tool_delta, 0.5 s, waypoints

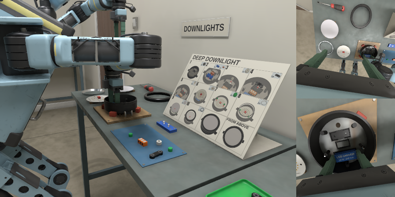R -149 288 908, 0 100 1, 49 1 -87, 63. L -150 -9 1167, 0 100 0, 40 0 -92, 110. Base. Camera 335, 0 28 96, 100 -1 0

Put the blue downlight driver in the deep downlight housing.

R500500502500500500511 L500500500 B500500500
